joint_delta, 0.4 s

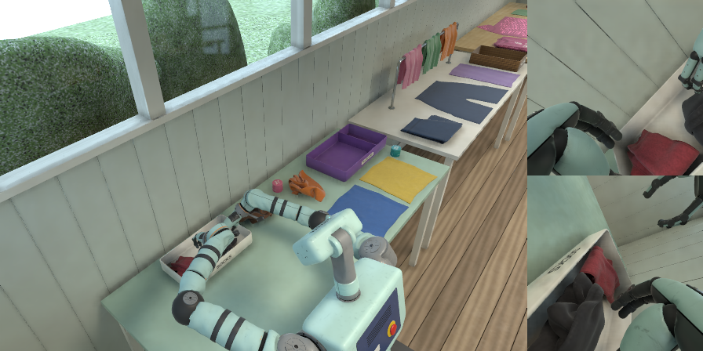R joints 80 35 -35 53 110 -72 -51, 726 -111 93, 39 12 -91, 11 98 18, 62, tips 12 2 104, 18 77 105, 4 77 105. L joints 112 48 -83 92 83 -83 101, 652 62 186, 18 0 -98, -98 0 -18, 43, tips 13 -12 105, 18 -67 105, 4 -68 106. Torso joints 157. Base. Camera -222 643 1267, 55 -59 -59, -75 -66 -5

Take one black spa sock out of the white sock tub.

R506463504424496503434502t500499500i500501500m500501500 L500500500500500500500501t500500500i500500500m500501500 B500500500
